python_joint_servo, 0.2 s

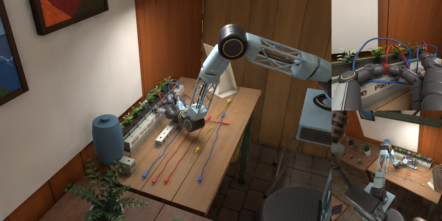R joints -24 64 -8 103 48 -74 85, 895 63 893, 90 -44 -2, -44 -90 0, 4, tips 0 -16 157, 30 95 177, 0 11 159, -30 95 176. Torso joints 509. Base. Camera 168 1403 1750, 40 -76 -51, -90 -44 -3
arm.servo_j([-0.422, 1.110, -0.144, 1.799, 0.845, -1.291, 1.481])
arm.gripper.move(0.004)
arm.move_thumb(0.000, -0.016, 0.157)
arm.move_index(0.030, 0.095, 0.177)
arm.move_middle(0.000, 0.011, 0.159)
arm.move_ring(-0.030, 0.095, 0.176)
torso.move(0.509)
base.move(0.000, 0.000, 0.000)

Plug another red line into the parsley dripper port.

arm.servo_j([-0.421, 1.107, -0.145, 1.802, 0.842, -1.289, 1.480])
arm.gripper.move(0.000)
arm.move_thumb(0.000, -0.009, 0.153)
arm.move_index(0.030, 0.105, 0.171)
arm.move_middle(0.000, -0.001, 0.152)
arm.move_ring(-0.030, 0.105, 0.171)
